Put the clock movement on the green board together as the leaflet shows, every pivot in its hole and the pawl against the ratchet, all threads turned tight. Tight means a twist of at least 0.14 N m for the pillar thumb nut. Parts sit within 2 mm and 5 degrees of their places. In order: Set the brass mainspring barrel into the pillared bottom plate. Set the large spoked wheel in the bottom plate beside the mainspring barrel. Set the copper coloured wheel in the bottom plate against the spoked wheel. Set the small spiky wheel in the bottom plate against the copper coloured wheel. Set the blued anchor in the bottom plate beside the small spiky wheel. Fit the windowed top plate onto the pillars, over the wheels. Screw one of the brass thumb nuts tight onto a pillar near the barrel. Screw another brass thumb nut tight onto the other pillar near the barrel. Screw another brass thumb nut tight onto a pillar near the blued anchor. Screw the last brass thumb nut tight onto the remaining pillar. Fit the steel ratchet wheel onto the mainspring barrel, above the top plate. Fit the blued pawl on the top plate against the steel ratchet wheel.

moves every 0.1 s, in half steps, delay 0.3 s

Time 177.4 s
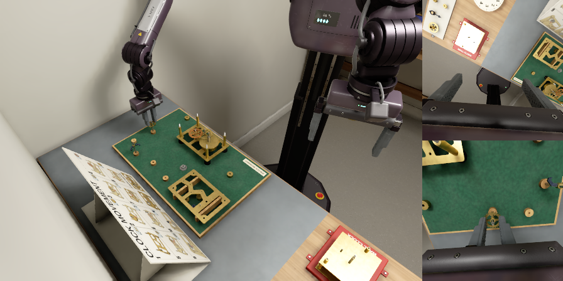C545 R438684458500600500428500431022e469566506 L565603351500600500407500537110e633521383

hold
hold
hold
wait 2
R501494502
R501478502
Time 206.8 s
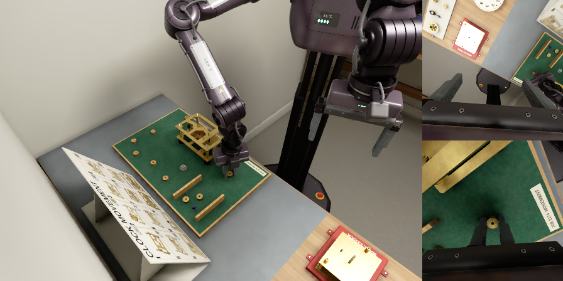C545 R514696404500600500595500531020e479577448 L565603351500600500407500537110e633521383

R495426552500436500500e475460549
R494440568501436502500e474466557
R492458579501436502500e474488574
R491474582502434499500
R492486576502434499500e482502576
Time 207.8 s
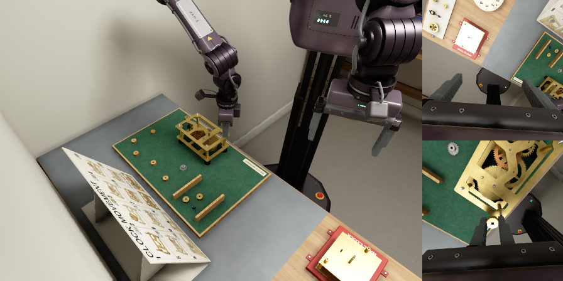C545 R510671429501600499509501600020e467564479 L565603351500600500407500537110e633522383

hold
hold
hold
R501500502
R501504502501500502500
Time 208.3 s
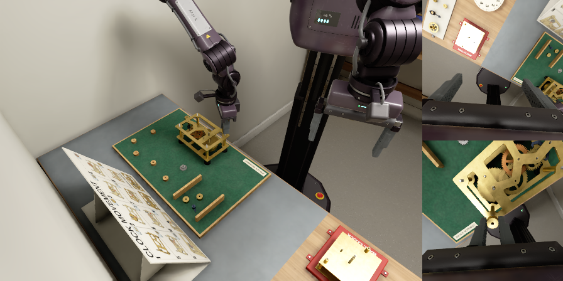C545 R510671434500600500479500598020e467564482 L565603351500600500407500537110e633521383

R501508502
R502510499
R502510499
R501510502
R502510503
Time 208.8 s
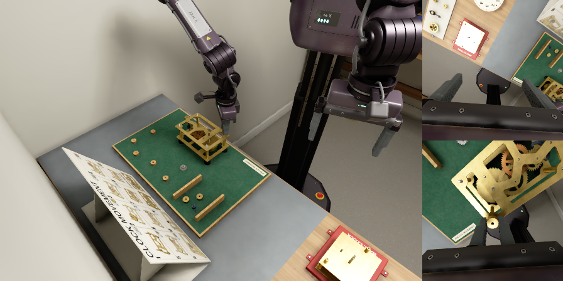C545 R509673434500600500479500598020e467565481 L565603351500600500407500537110e633521383

R502508503
R501504502
hold
hold
R501502502500544500500
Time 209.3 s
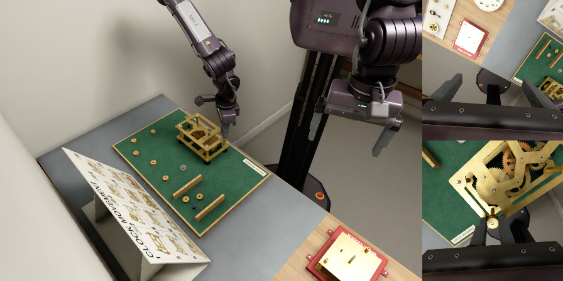C545 R509675434500600500479500598020e467566480 L565603351500600500407500537110e633521383

R501502502498590501500
R501502502498606501500
R501502502500608500500
R501502502500608500500e499502496
R501502502500608500500
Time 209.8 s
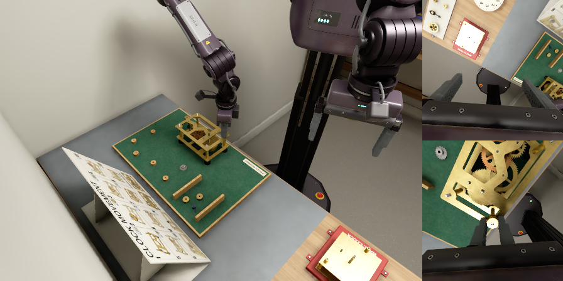C545 R509675434500600500522500597020e467567481 L565603351500600500407500537110e633521383

R501502502500606500500
R501502502498602501500
R501502502498578501500
R501502502500550500500
R501500502500538500500
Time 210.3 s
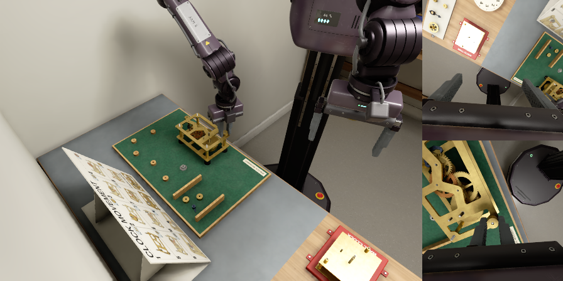C545 R509675434500600500595500533020e467568482 L565603351500600500407500537110e633521383

R501500502500538500500
R501500502500538500500
R501500502498540501500
R501500502498564501500e501500494
R501500502500592500500
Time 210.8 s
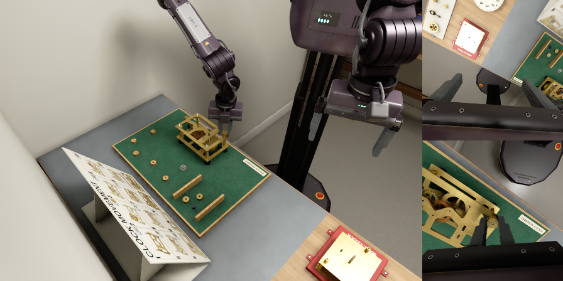C545 R509675434500600500599500486020e467570483 L565603351500600500407500537110e633521383

R501500502500604500500
R501500502500608500500
R501500502500606500500
R501500502498606501500e500502497
R501500502498606501500
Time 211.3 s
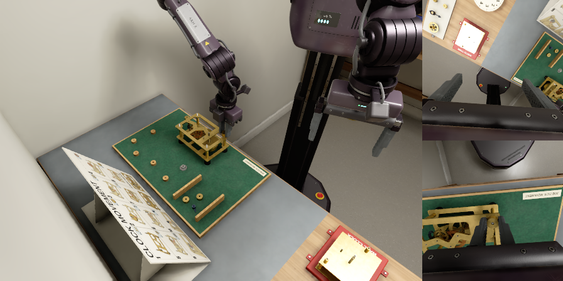C545 R509676434500600500562500421020e467570483 L565603351500600500407500537110e633522383

R501500502499606498500
R501500502499606498500
R501500502500606500500
R501500502500606500500e501502494
R501500502500606500500
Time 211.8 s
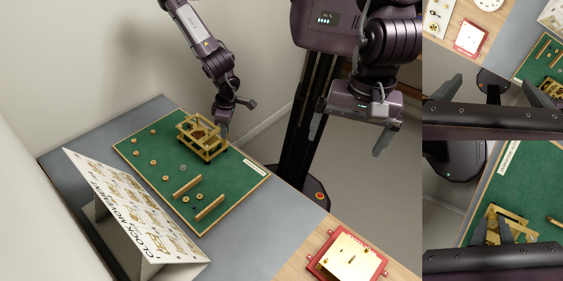C545 R509676434500600500465500406020e467572484 L565603351500600500407500537110e633521383

R501500502500606500500
R501500502500606500500
R501500502500606500500
R501500502500602500500e501504494
R501500502500576500500
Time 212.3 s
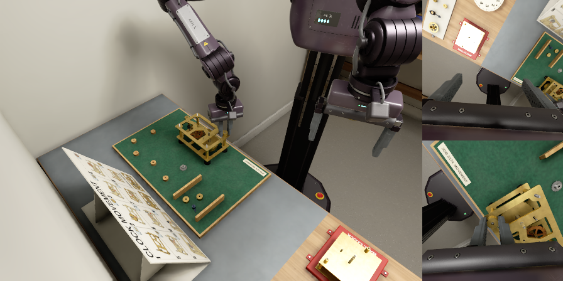C545 R509676434500600500402500481020e467573485 L565603351500600500407500537110e633521383

R501500502500548500500
R501500502500538500500
R501500502500536500500
R501500502500534500500
R501500502500532500500
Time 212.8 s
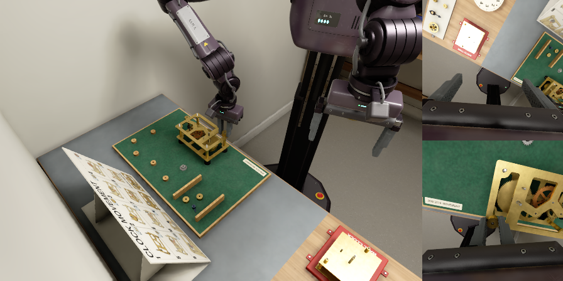C545 R509676434500600500414500551020e467574486 L565603351500600500407500537110e633522383

R501500502500520500500
hold
hold
R501500502500500500510
R501500502500500500506
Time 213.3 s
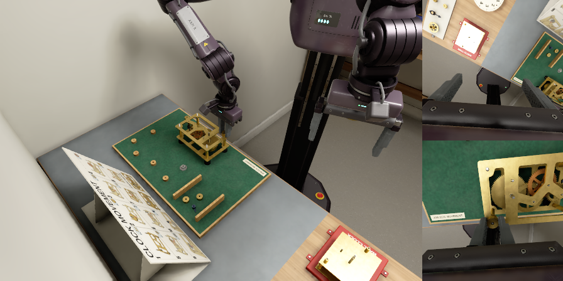C545 R509676434500600500430500572020e468575486 L565603351500600500407500537110e633522383

hold
hold
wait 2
R504498502498490501500
R506498501498454501500e499492491
R504498502500414500500
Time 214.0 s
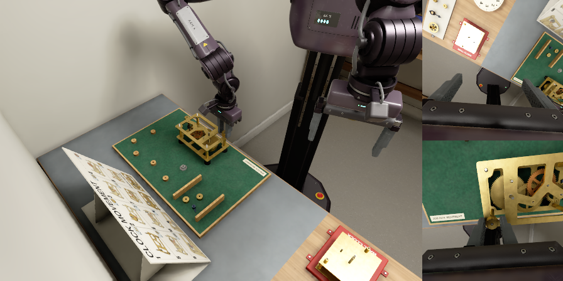C545 R509676434500600500431500572026e468575486 L565603351500600500407500537110e633522383

R502498499501398502500
R503498500501396502500
R503498500500394500500
R501498502500394500500
R501498502501394502500e499494488
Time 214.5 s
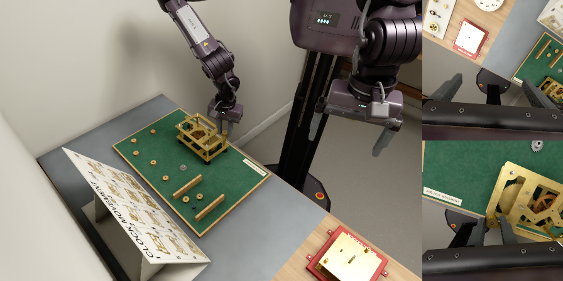C545 R509676434499600500403500525026e467573485 L565603351500600500407500537110e633522383

R503498500501394502500
R503500500500394500500
R502500503500394500500
R502498503501396502500e499492488
R504498502501396502500
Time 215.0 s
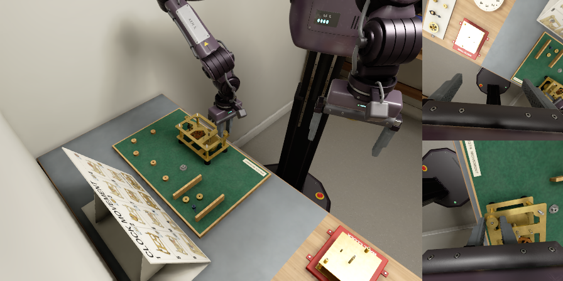C545 R509676434500600500428500431026e467572484 L565603351500600500407500537110e633522383

R503498500500394500500
R503498500500394500500
R503498500500394500500
R503498500500394500500e499492491
R501500502500394500500
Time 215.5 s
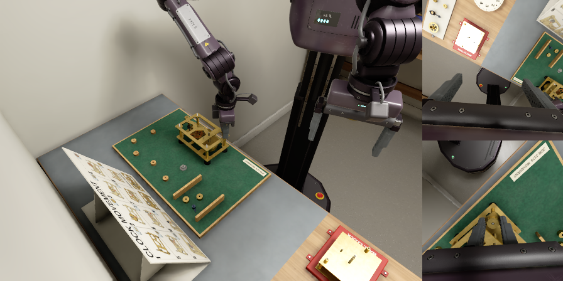C545 R509676434500600500521500402026e467571484 L565603351500600500407500537110e633521383

R501498502500394500500
R504498502500394500500
R504498502500394500500e499492491
R503498500498396501500
R503498500498396501500
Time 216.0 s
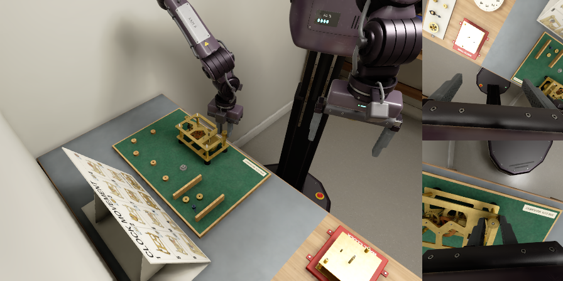C545 R509676434500600500594500467026e467570483 L565603351500600500407500537110e633521383

R502500503501394502500
R501500502501394502500e500490486
R503498500500394500500
R503498500500394500500
R503498500501394502500
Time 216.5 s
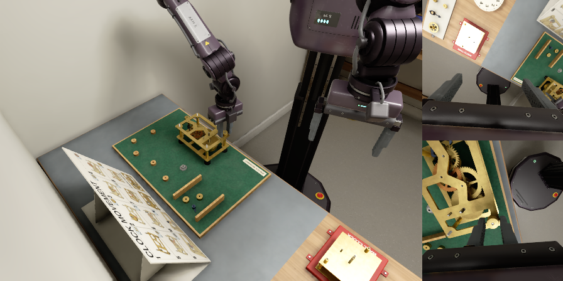C545 R509676434500600500578501562026e467569482 L565603351500600500407500537110e633522383

R501498502501402502500
R501498502500440500500
R503498500500480500500
hold
hold
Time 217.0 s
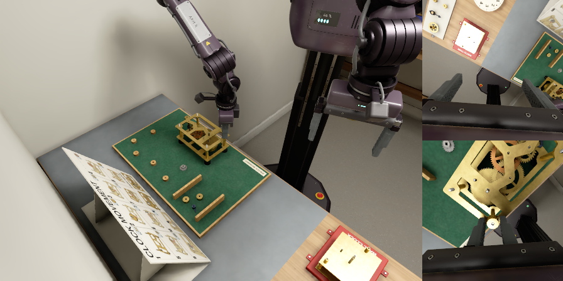C545 R509676434499600500490500599026e467567480 L565603351500600500407500537110e633521383

R503498500500500500474
hold
hold
hold
R501498502500508500500
R501498502500546500500e498496497
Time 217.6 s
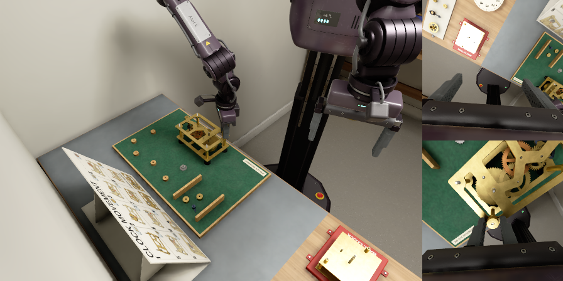C545 R509676434500600500481500598022e467567480 L565603351500600500407500537110e633521383

R501498502498586501500
R503498500498602501500
R503498500500606500500
R503498500497606500500
R503498500498606501500e498504501
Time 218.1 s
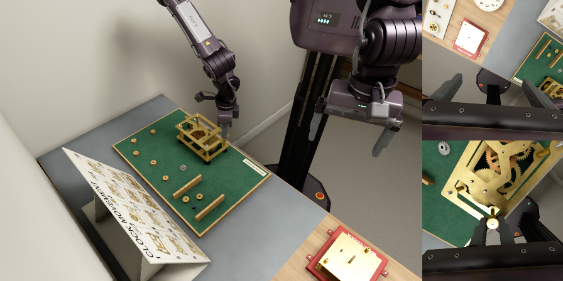C545 R509676434500600500515500599020e467567480 L565603351500600500407500537110e633522383

R503498500500606500500
R503498500500606500500
R501498502498606501500
R501498502498606501500e500502500
R501498502500606500500
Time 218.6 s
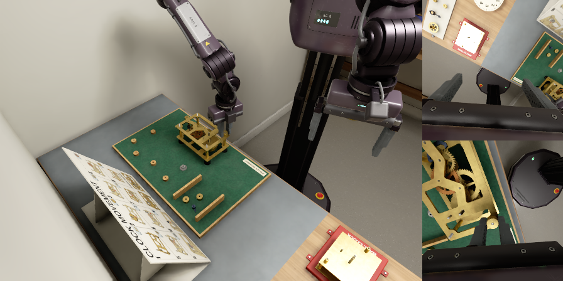C545 R509676434500600500592500539020e467569482 L565603351500600500407500537110e633522383

R501498502500606500500
R501498502498606501500
R501498502498606501500e500502497
R501498502500606500500
R501498502500604500500
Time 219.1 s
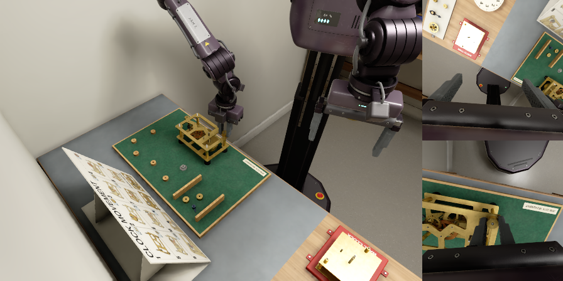C545 R509676434500600500581500442020e467570483 L565603351500600500407500537110e633521383

R501498502500606500500
R501498502498606501500
R501498502498606501500e499500498
R501498502500606500500
R501498502500606500500
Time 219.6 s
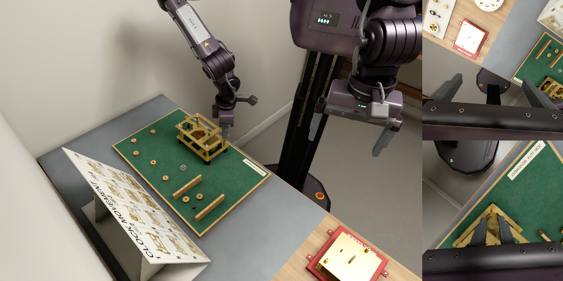C545 R510676434500600500504500400020e467572484 L565603351500600500407500537110e633521383

R501498502500606500500
R501498502500606500500
R501498502500604500500
R501498502498604501500e499500498
R501498502498606501500
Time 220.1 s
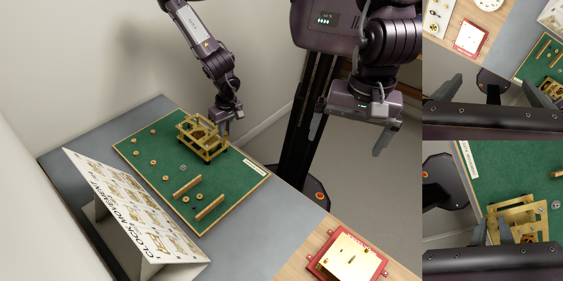C545 R509676434500600500417500445020e467573485 L565603351500600500407500537110e633522383

R501498502500606500500
R501498502500598500500
R501498502500560500500
R501498502500522500500
hold
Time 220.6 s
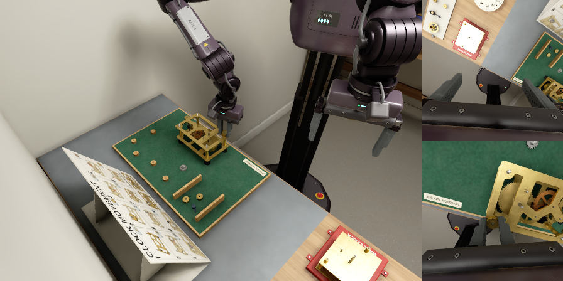C545 R509676434500600500414500551020e468574486 L565603351500600500407500537110e633521383

hold
R501498502498498501510
R501498502498498501506
R501498502500498500500
hold
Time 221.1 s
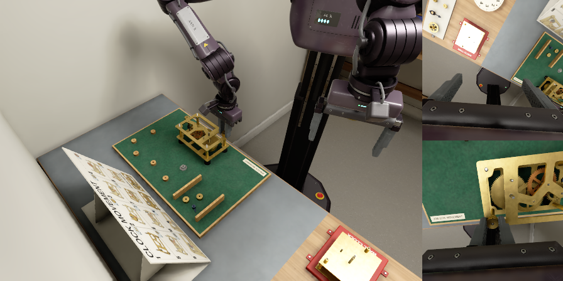C545 R509676434500600500431500573020e468575486 L565603351500600500407500537110e633521383

hold
hold
R506498501500492500500
R506498501500454500500
R504498502500414500500e499492491
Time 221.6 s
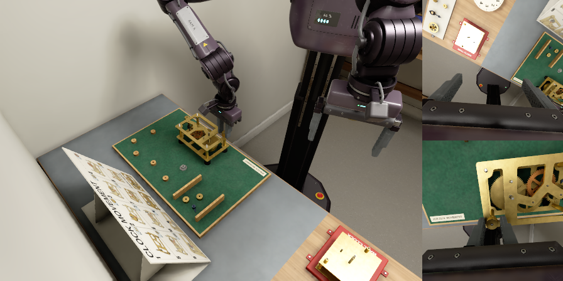C545 R509676434500600500431500572026e468575486 L565603351500600500407500537110e633521383

R501498502500398500500
R503498500500394500500
R502498503501394502500
R503498500501394502500
R503498500500394500500e500494493
